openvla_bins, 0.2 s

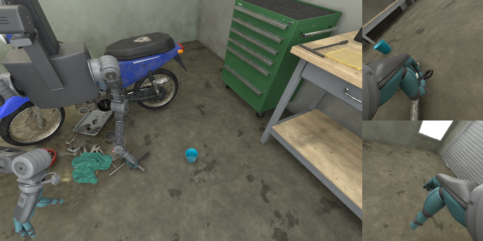R -470 336 633, 10 67 73, -45 69 -57, 96, tips 15 -12 123, 21 106 124, 4 106 125, -13 107 122. L -394 382 1492, -6 73 69, -96 -24 16, 0, tips 18 -35 106, 19 -56 108, 7 -45 63, -10 -43 56. Base. Camera 1370, 0 -70 -72

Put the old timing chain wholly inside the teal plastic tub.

128 128 128 128 128 128 255 128 128 128 128 128 128 128 128 128 128 128 128 128 121 122 119 126 130 0 128 128 128 128 128 128 128 128 128 128 128 128 128 128 128
